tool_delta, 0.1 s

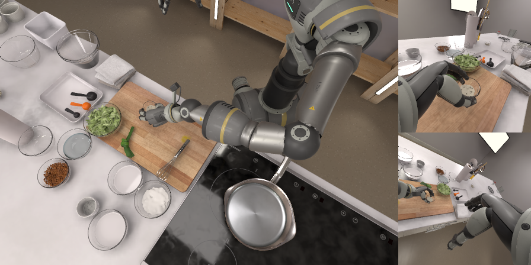R -47 418 555, 0 100 0, -98 0 -20, 81, tips 13 -10 103, 18 89 104, 3 90 105, -11 90 102, -24 88 86. L -179 699 396, -38 67 63, 86 0 52, 40, tips 13 -10 105, 20 -64 106, 5 -62 105, -8 -35 47, -18 -35 42. Camera 788, 0 92 40, 100 0 0

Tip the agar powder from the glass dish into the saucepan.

R499500500 L482512451500499500485t502483498i499509499m500507498r500500500l500500500
